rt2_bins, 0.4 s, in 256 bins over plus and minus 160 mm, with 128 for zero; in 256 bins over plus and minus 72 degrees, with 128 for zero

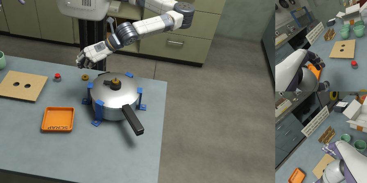R 483 -176 1155, 57 59 -58, 50 -80 -33, 96, tips 15 -12 123, 21 106 124, 4 106 125, -13 107 122, -28 104 102. L 532 143 975, -4 -35 -94, -62 75 -25, 36, tips 15 -21 124, 24 -72 125, 6 -72 125, -9 -40 65, -21 -39 60. Camera 1412 413 1777, -69 -3 -72, -14 99 9

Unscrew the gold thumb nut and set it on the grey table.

0 128 128 128 128 128 128 0 128 128 128 128 128 128 128 128 128 128 128 128 128 128 128 136 153 140 136 123 99 158 128 128 128 128 128 128 128 128 128 128 128 128 128 128 128
